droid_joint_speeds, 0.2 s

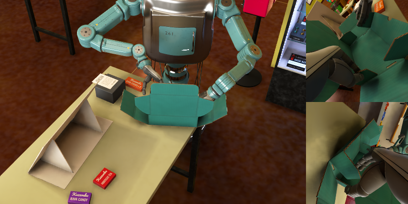R joints 80 51 -95 133 8 -53 3, 504 -110 79, 82 -15 -55, 12 99 -9, 55, tips 15 14 124, 21 81 125, 4 86 125. L joints 76 28 -59 69 91 -74 -51, 595 122 64, 2 0 -100, -13 99 -1, 0, tips 15 -40 123, 17 -51 125, 6 -45 62. Torso joints 232. Base. Camera 1859 26 1385, -70 -7 -71, -9 100 -1

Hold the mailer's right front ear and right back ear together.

[-0.07, -0.05, -0.01, -0.17, -0.07, 0.12, 0.00, 0.64, 0.000, 0.027, 0.000, 0.000, -0.041, 0.000, 0.000, -0.037, 0.000, 0.00, 0.00, 0.00, 0.00, 0.00, 0.00, 0.00, 1.00, 0.000, 0.000, 0.000, 0.000, 0.000, 0.000, 0.000, 0.000, 0.000, 0.000, 0.000, 0.000, 0.00]
